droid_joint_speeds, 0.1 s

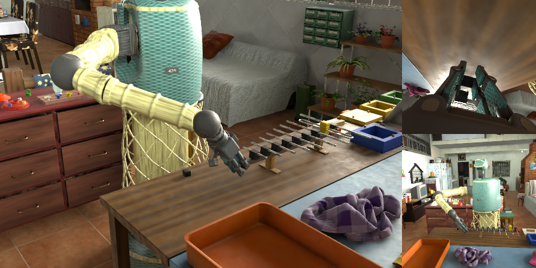R joints 90 26 74 88 126 54 114, 753 106 58, -22 57 -79, -93 -37 0, 22. Torso joints 635. Base. Camera 2006 -384 706, -89 25 -37, 27 96 0

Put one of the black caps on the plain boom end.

[0.00, -0.03, -0.01, 0.00, -0.01, -0.02, 0.03, 0.91, 0.000, 0.000, 0.000, 0.00]
